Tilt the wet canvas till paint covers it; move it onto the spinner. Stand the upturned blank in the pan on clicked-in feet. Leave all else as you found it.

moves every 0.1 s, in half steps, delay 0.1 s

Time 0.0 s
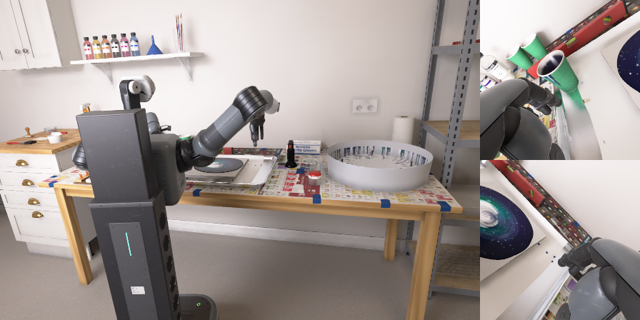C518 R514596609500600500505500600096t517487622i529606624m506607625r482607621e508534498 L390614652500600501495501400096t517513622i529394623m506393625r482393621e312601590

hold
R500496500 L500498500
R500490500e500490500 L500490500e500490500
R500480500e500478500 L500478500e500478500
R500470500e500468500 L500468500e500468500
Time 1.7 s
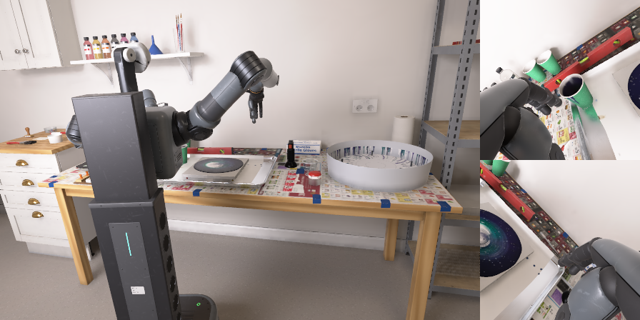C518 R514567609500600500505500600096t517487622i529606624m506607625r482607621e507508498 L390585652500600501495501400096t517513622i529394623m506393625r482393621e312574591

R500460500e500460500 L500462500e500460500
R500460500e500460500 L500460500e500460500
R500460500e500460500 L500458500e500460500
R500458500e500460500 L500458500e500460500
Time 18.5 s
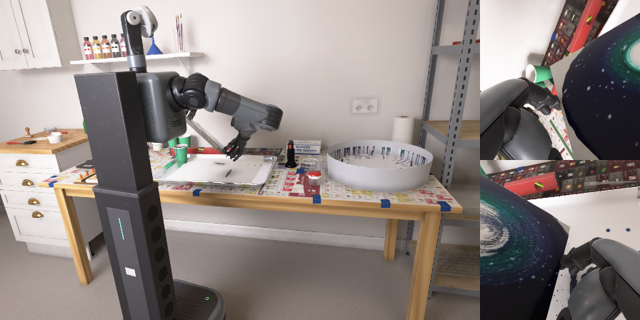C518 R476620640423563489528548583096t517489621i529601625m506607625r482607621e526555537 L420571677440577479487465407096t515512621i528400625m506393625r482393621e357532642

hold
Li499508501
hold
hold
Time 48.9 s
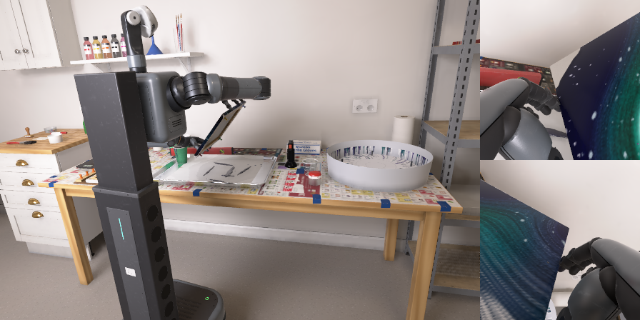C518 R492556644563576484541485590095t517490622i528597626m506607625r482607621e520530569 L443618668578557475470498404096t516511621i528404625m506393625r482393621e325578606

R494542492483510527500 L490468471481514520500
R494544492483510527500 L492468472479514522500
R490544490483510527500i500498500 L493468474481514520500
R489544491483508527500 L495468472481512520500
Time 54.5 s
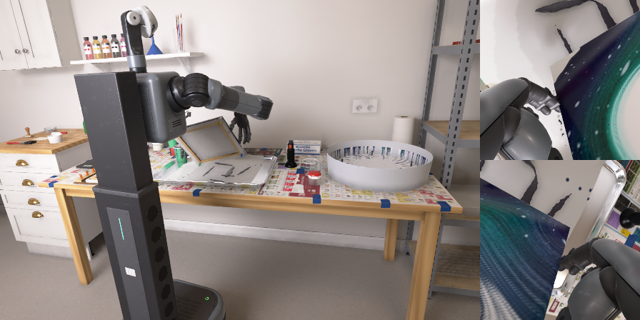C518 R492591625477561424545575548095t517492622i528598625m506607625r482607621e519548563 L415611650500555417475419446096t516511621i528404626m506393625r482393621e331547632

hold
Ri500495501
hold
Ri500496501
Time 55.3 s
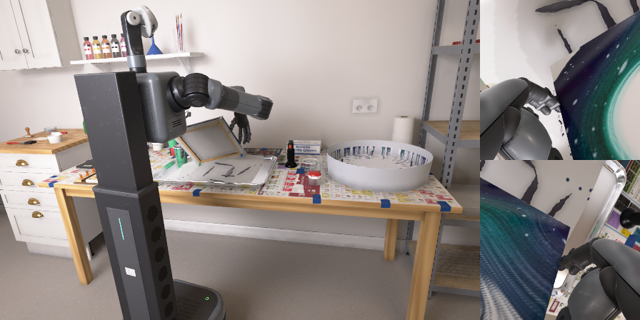C518 R492591625477561424545576548094t518492622i528599625m506607625r482607621e519548563 L415611650500555417475419446096t516511621i528404626m506393625r482393621e331547632

L522490492498500499500
hold
L522490489
Ri500496501
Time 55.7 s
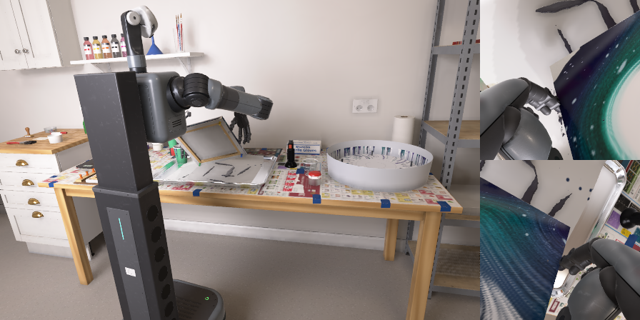C518 R492591625477561424545576548094t518492622i528599625m506607625r482607621e519548563 L415611650500556417475419446096t516511621i528404626m506393625r482393621e331547632

hold
hold
Ri500497500
hold
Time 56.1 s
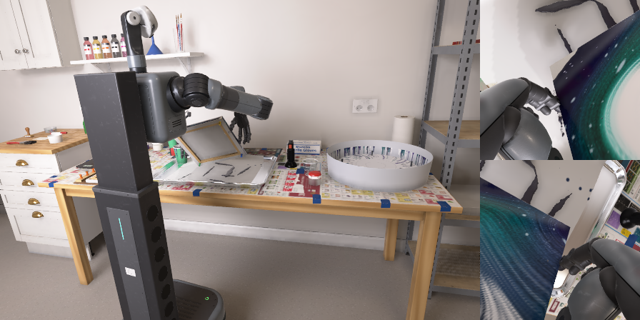C518 R492591625477561424545576548094t518492622i528599625m506607625r482607621e519548563 L415611650500556417475419446096t516511621i528404626m506393625r482393621e331547632

hold
hold
Ri500496501
Ri499495502
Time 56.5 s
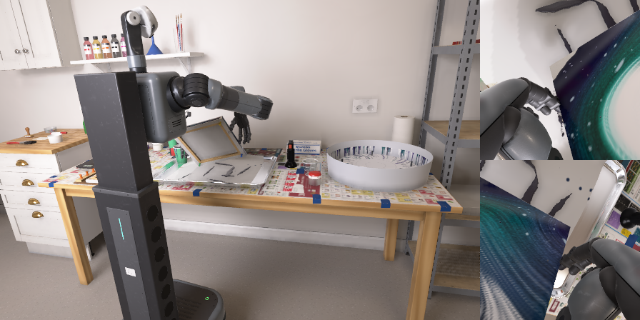C518 R492591625477561424545576548094t518493622i528600625m506607625r482607621e519548563 L415611650500556417475419446096t516511621i528404626m506393625r482393621e331547632

Ri499494502
hold
hold
hold
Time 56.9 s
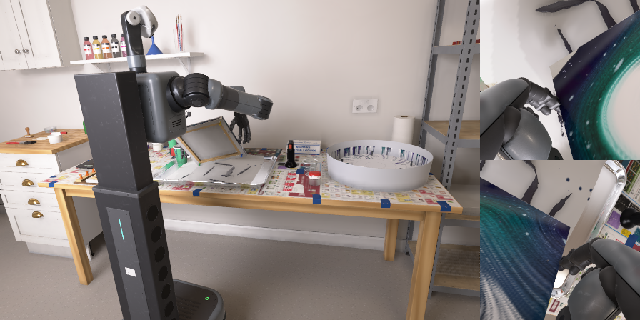C518 R492591625477561424545576548094t518493622i528599626m506607625r482607621e519548563 L415611650500556417475419446096t516511621i528404626m506393625r482393621e331547632

hold
Ri500496501
hold
Ri500497500
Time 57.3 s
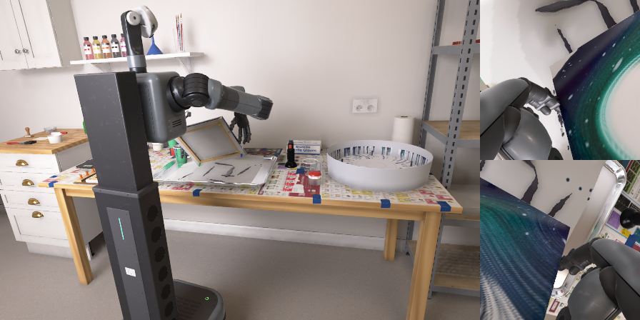C518 R492591625477561424545576548094t518492622i528599626m506607625r482607621e519548563 L415611650500555417475419446096t516511621i528404626m506393625r482393621e331547632

hold
hold
Ri500497501
Ri500496501
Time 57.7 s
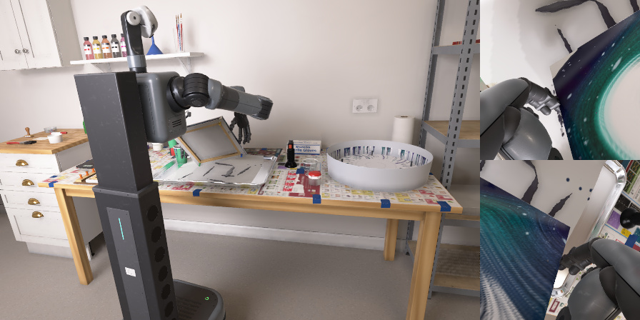C518 R492591625477561424545576548094t518493622i528600625m506607625r482607621e519548563 L415611650500555417475419446096t516511621i528404626m506393625r482393621e331547632

Rt509498500
Ri500495501
hold
hold
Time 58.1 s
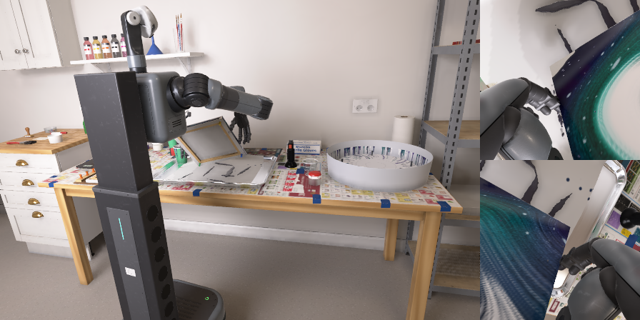C518 R492591625477561424545576548094t518492622i528600625m506607625r482607621e519548563 L415611650500556417475419446096t516511621i528404626m506393625r482393621e331547632

Ri499494501
hold
hold
hold
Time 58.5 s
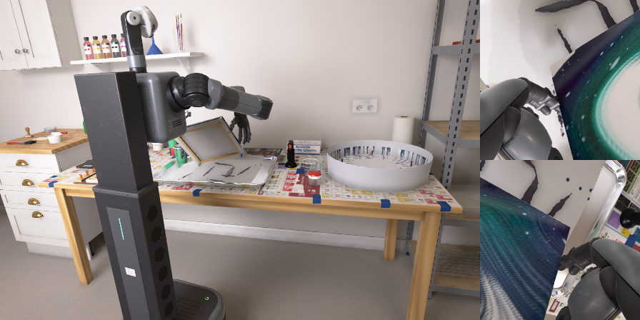C518 R492591625477561424545576548095t518492622i528599625m506607625r482607621e519548563 L415611650500555417475419446096t516511621i528404626m506393625r482393621e331547632

Ri499493502
hold
hold
hold
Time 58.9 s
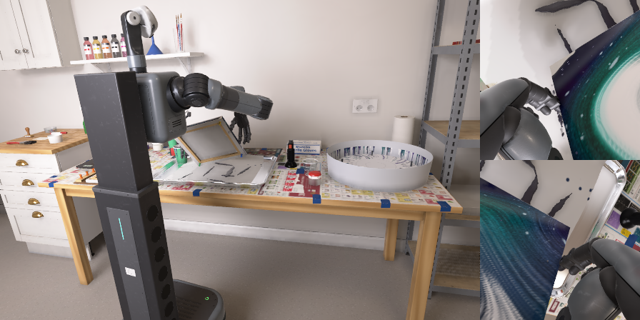C518 R492591625477561424545576548094t518492622i528598626m506607625r482607621e519548563 L415611650500555417475419446096t516511621i528404626m506393625r482393621e331547632

hold
hold
Ri500495501
hold
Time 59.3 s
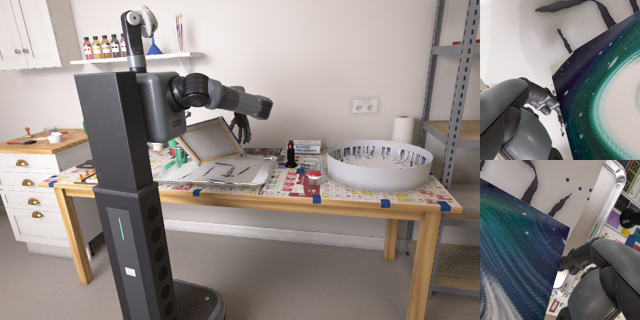C518 R492591625477561424545575548095t518491622i528598626m506607625r482607621e519548563 L415611650500555417475419446096t516511621i528404626m506393625r482393621e331547632

Ri500496501
Ri500497500
hold
Ri500497500
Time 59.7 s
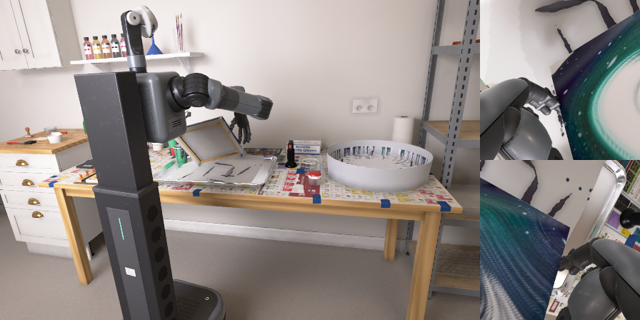C518 R492591625477561424545576548094t518492622i528599626m506607625r482607621e519548563 L415611650500555417475419446096t516511621i528404626m506393625r482393621e331547632

hold
hold
Ri500495501
hold
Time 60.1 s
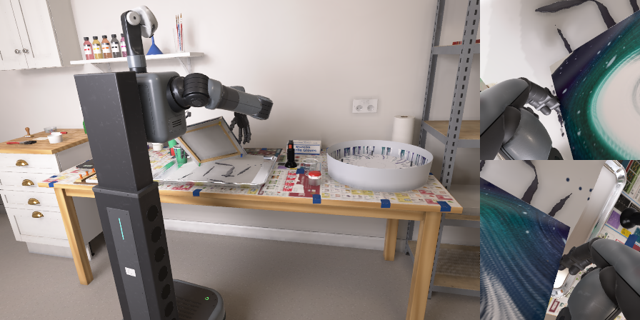C518 R492591625477561424545576548095t518492622i528599625m506607625r482607621e519548563 L415611650500555417475419446096t516511621i528404626m506393625r482393621e331547632

Ri499494502
Ri499493502
hold
hold
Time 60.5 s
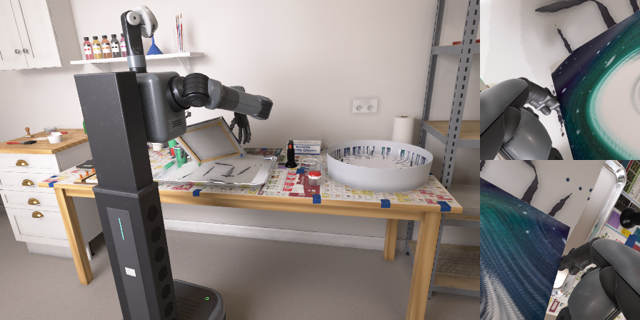C518 R492591625477561424545576548094t518492622i528599626m506607625r482607621e519548563 L415611650500555417475419446096t516511621i528404626m506393625r482393621e331547632

hold
hold
Ri499495501
hold
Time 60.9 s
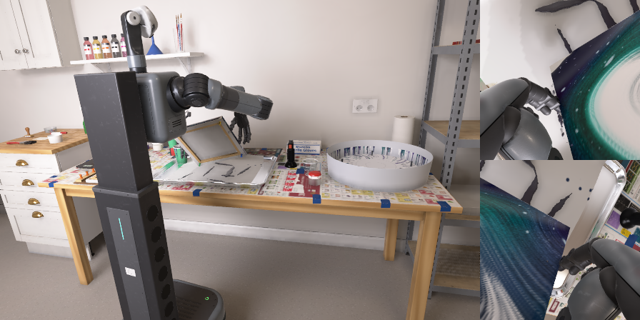C518 R492591625477561424545576548094t518492622i528598626m506607625r482607621e519548563 L415611650500555417475419446096t516511621i528404626m506393625r482393621e331547632

hold
Ri500496501
hold
hold
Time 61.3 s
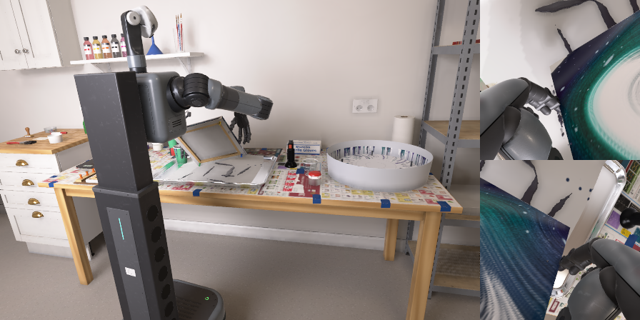C518 R492591625477561424545576548094t518492622i528599626m506607625r482607621e519548563 L415611650500555417475419446096t516511621i528404626m506393625r482393621e331547632

Ri500497500
hold
hold
hold
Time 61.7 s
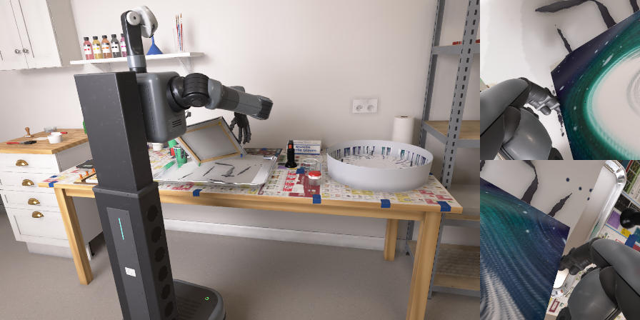C518 R492591625477561424545576548095t518492622i528599625m506607625r482607621e519548563 L415611650500555417475419446096t516511621i528404626m506393625r482393621e331547632

hold
Ri500496501
Ri499495501
Ri499494502
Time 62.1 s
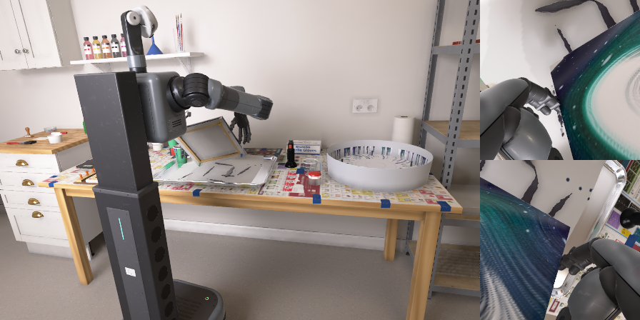C518 R492591625477561424545576548095t518492622i528600625m506607625r482607621e519548563 L415611650500556417475419446096t516511621i528404626m506393625r482393621e331547632

hold
Ri499493502
Ri499494501
hold
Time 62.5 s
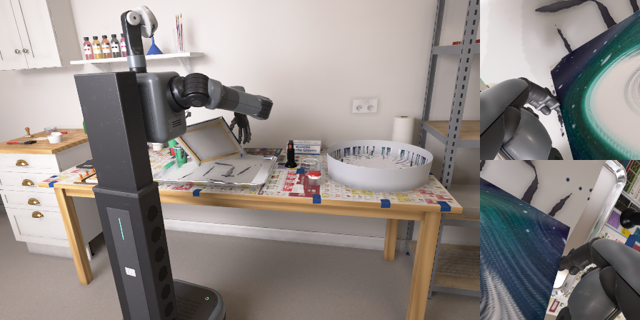C518 R492591625477561424545576548094t518492622i528599626m506607625r482607621e519548563 L415611650500555417475419446096t516511621i528404626m506393625r482393621e331547632

Ri500496501
Ri500496501
hold
Ri500496500
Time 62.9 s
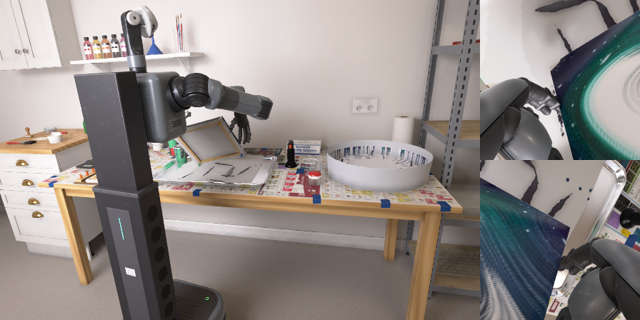C518 R492591625477561424545576548094t518492622i528599626m506607625r482607621e519548563 L415611650500555417475419446096t516511621i528404626m506393625r482393621e331547632

Ri500497500
hold
hold
hold
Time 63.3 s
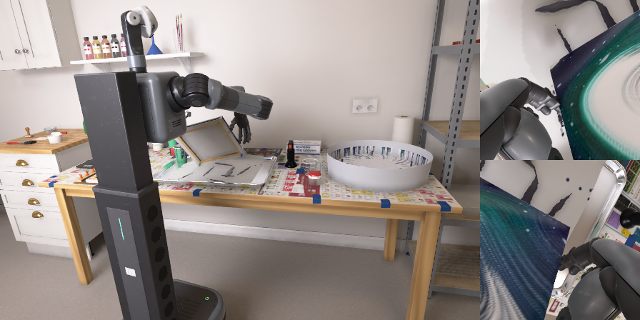C518 R492591625477561424545576548095t518492622i528599625m506607625r482607621e519548563 L415611650500555417475419446096t516511621i528404626m506393625r482393621e331547632

Ri500495501
hold
Ri499494502
hold
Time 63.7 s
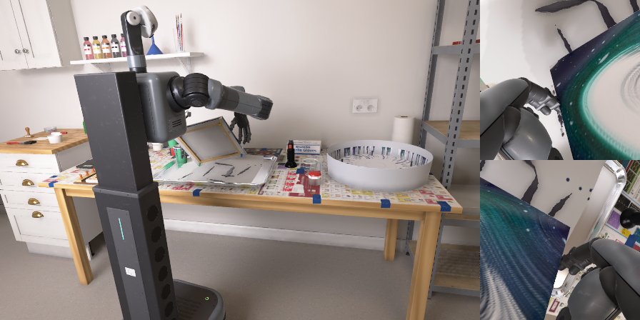C518 R492591625477561424545576548094t518492622i528599625m506607625r482607621e519548563 L415611650500555417475419446096t516511621i528404626m506393625r482393621e331547632

Ri499493502
Ri499494501
hold
Ri500496501
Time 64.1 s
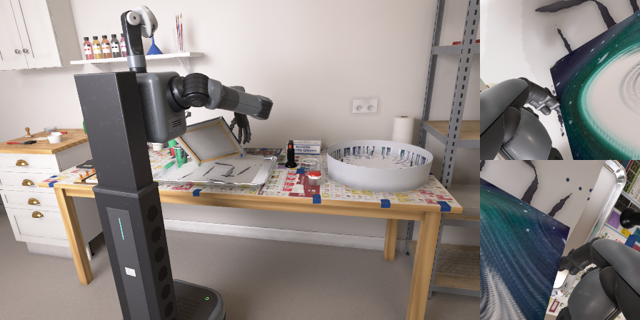C518 R492591625477561424545576548094t518492622i528598626m506607625r482607621e519548563 L415611650500555417475419446096t516511621i528404626m506393625r482393621e331547632

Ri500496501
hold
Ri500497500
hold
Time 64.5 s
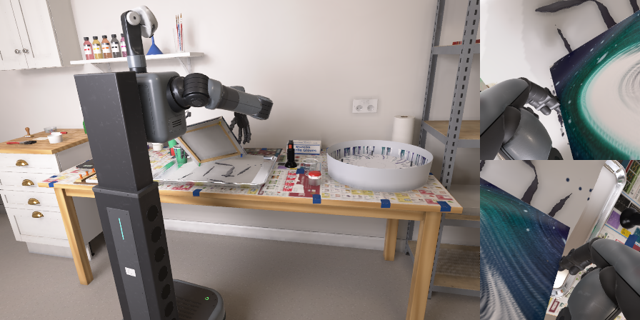C518 R492591625477561424545576548094t518492622i528599626m506607625r482607621e519548563 L415611650500555417475419446096t516511621i528404626m506393625r482393621e331547632

Ri500498500
hold
Ri500496501
hold
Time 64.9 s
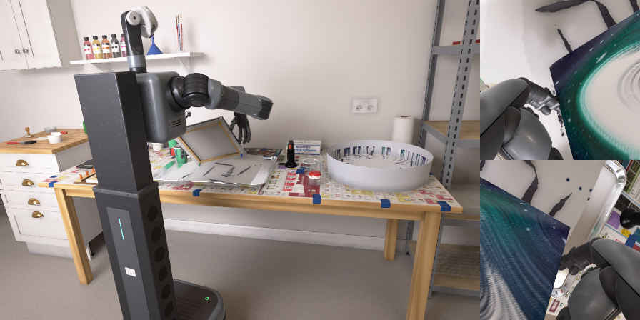C518 R492591625477561424545576548094t518492623i528600625m506607625r482607621e519548563 L415611650500555417475419446096t516511621i528404626m506393625r482393621e331547632

Ri500495501
Rt510498499
Ri499494501
hold
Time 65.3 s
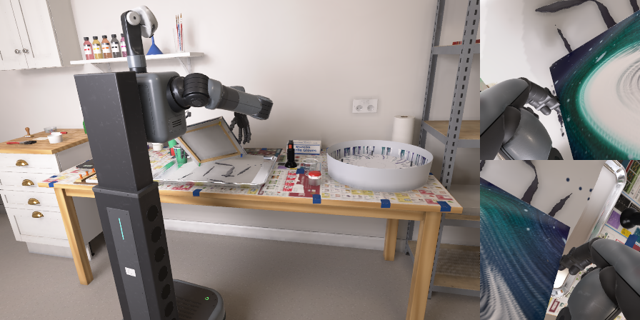C518 R492591625477561424545576548094t518492622i528599625m506607625r482607621e519548563 L415611650500555417475419446096t516511621i528404626m506393625r482393621e331547632

Rt510500500
Ri499493502
hold
hold
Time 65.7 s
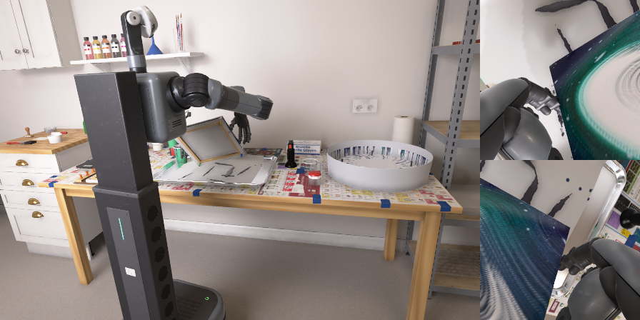C518 R492591625478561424545576548094t518492622i528599625m506607625r482607621e519548563 L415611650500555417475419446096t516511621i528404626m506393625r482393621e331547632

Ri499493501
hold
Rt509500501i499494501
hold
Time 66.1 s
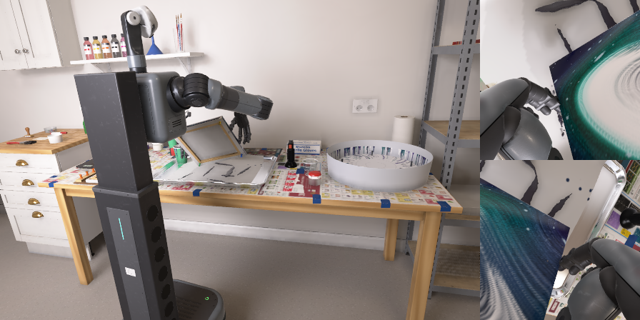C518 R492591625478561424545575548094t518492622i528599625m506607625r482607621e519548563 L415611650500555417475419447096t516511621i528404626m506393625r482393621e331547632

hold
Rt509499500
hold
hold
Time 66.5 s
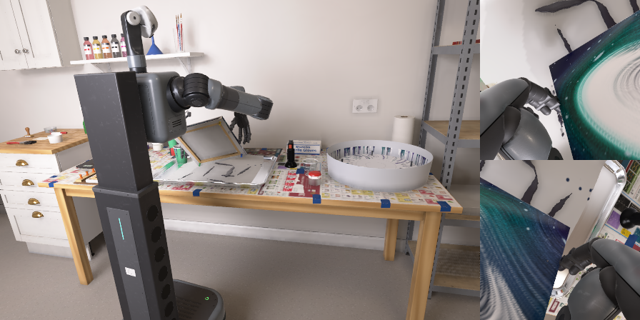C518 R492591625477561424545576548094t518492623i528599625m506607625r482607621e519548563 L415611650500555417475419446096t516511621i528404626m506393625r482393621e331547632

hold
hold
hold
hold
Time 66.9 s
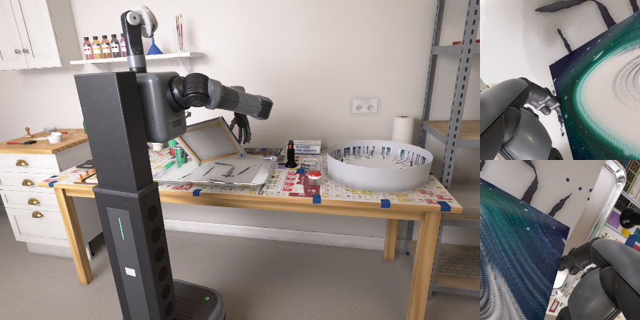C518 R492591625477561424545576548095t518492622i528599625m506607625r482607621e519548563 L415611650500555417475419446096t516511621i528404626m506393625r482393621e331547632

Ri499493501
hold
hold
hold
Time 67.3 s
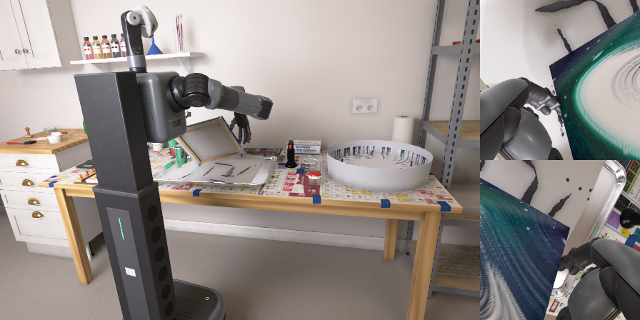C518 R492591625477561424545576548095t518491622i528598625m506607625r482607621e519548563 L415611650500555417475419446096t516511621i528404626m506393625r482393621e331547632

hold
hold
Ri499493502
hold
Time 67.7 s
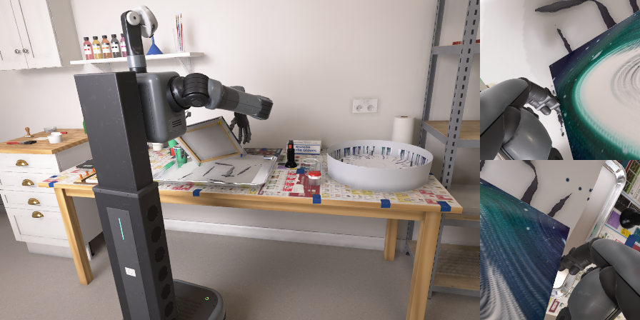C518 R492591625478561424545575548095t518491622i528598625m506607625r482607621e519548563 L415611650500555417475419446096t516511621i528404626m506393625r482393621e331547632

hold
hold
Ri499494501
Ri500495501
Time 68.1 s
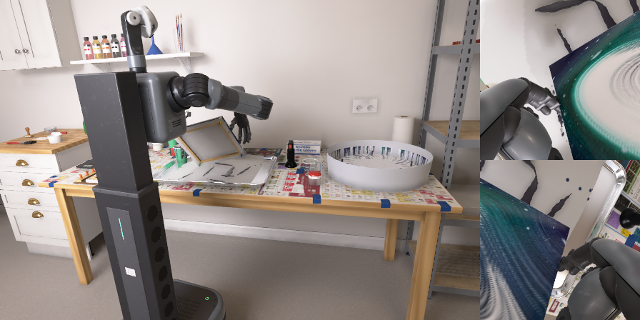C518 R492591625478561424545575548094t518491622i528598626m506607625r482607621e519548563 L415611650500555417475419446096t516511621i528404626m506393625r482393621e331547632

Ri500496500
Ri500497500
hold
hold
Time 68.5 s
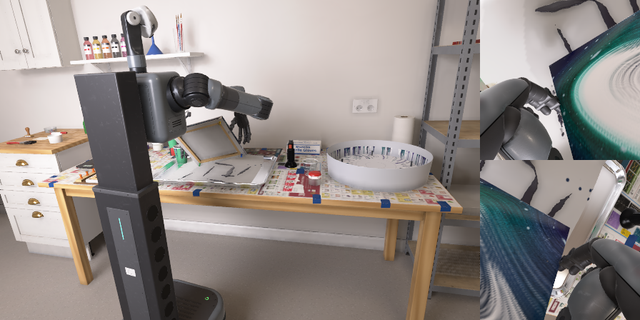C518 R492591625478561424545575548095t518492622i528599625m506607625r482607621e519548563 L415611650500555417475419446096t516511621i528404626m506393625r482393621e331547632

hold
hold
Ri499495501
Ri499494501
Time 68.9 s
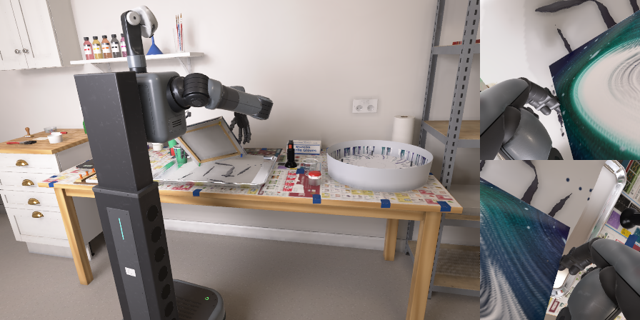C518 R492591625477561424545576548095t518492622i528599625m506607625r482607621e519548563 L415611650500555417475419446096t516511621i528404626m506393625r482393621e331547632

hold
hold
Ri499493502
hold
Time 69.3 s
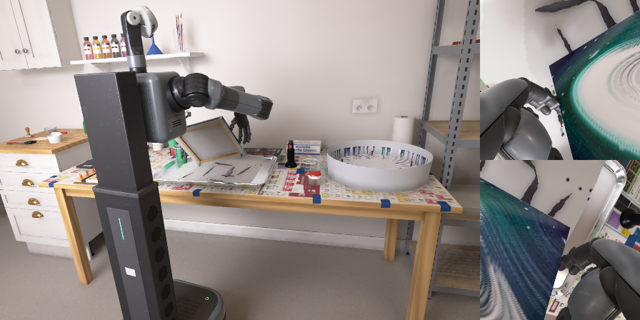C518 R492591625477561424545576548095t518492622i528599625m506607625r482607621e519548563 L415611650500555417475419446096t516511621i528404626m506393625r482393621e331547632

Ri499492502
hold
Ri499493501
Ri499494501
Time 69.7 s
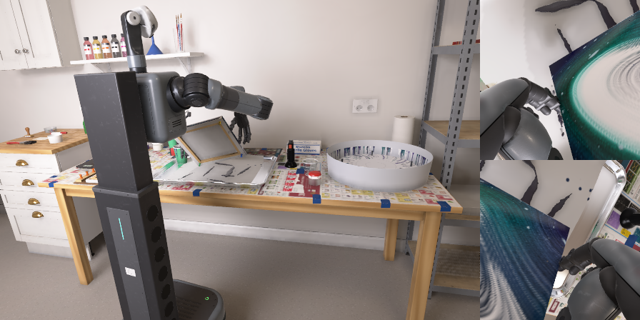C518 R492591625478561424545576548094t518491622i528598626m506607625r482607621e519548563 L415611650500555417475419446096t516511621i528404626m506393625r482393621e331547632

Ri499495501
hold
hold
Ri500495501
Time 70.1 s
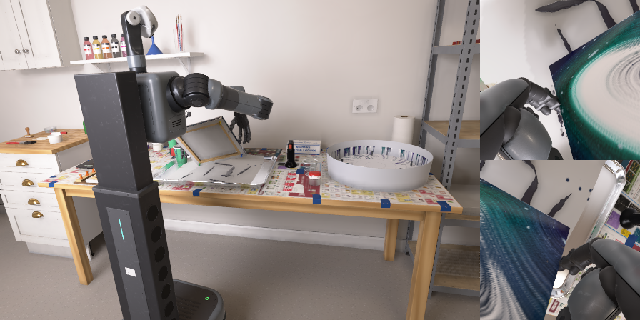C518 R492591625478561424545575548095t518491622i528598626m506607625r482607621e519548563 L415611650500555417475419446096t516511621i528404626m506393625r482393621e331547632

Ri500496501
hold
Rt508499500
Ri500497501
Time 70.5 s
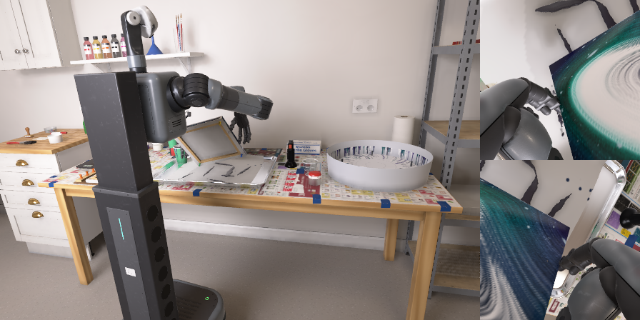C518 R492591625478561424545576548094t518492622i528598626m506607625r482607621e519548563 L415611650500555417475419446096t516511621i528404626m506393625r482393621e331547632

Ri500497500
Ri500498500
hold
Ri500498500
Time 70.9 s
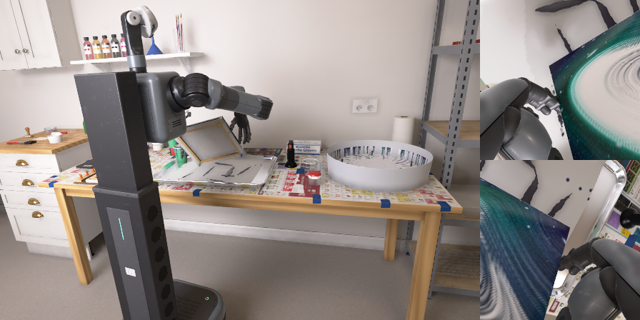C518 R492591625477561424545576548094t517492623i528599625m506607625r482607621e519548563 L415611650500555417475419446096t516511621i528404626m506393625r482393621e331547632

hold
hold
Ri500496501
Rt509498499
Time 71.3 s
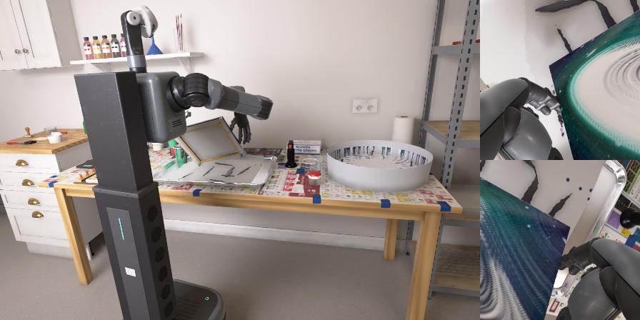C518 R492591625477561424545576548094t517493623i528600625m506607625r482607621e519548563 L415611650500555417475419446096t516511621i528404626m506393625r482393621e331547632

Ri499495501
Ri499494501
Rt509498500
Ri499493502
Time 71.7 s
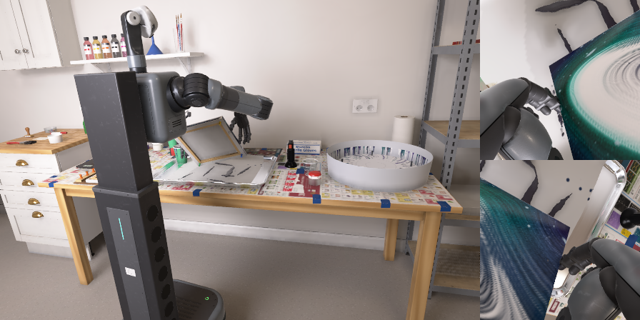C518 R492591625477561424545576548094t518493622i528600625m506607625r482607621e519548563 L415611650500555417475419446096t516511621i528404626m506393625r482393621e331547632

Ri499493502
Ri499492502
hold
hold
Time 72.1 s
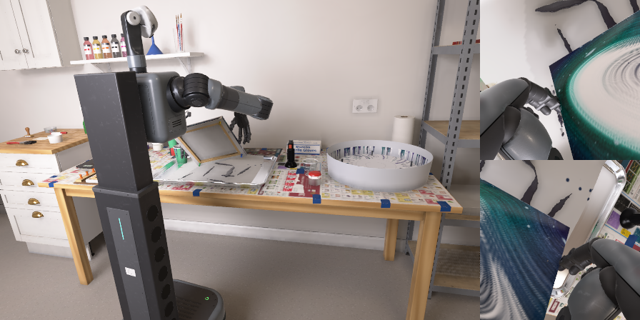C518 R492591625477561424545575548094t517492622i528599626m506607625r482607621e519548563 L415611650500555417475419446096t516511621i528404626m506393625r482393621e331547632

hold
Ri499494501
hold
hold
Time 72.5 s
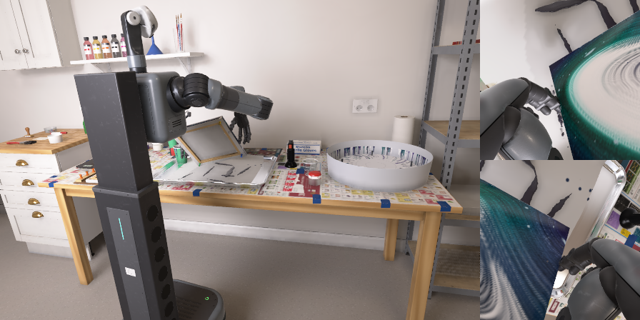C518 R492591625478562424545575548095t517492622i528598626m506607625r482607621e519548563 L415611650500555417475419447096t516511621i528404626m506393625r482393621e331547632

hold
hold
hold
hold
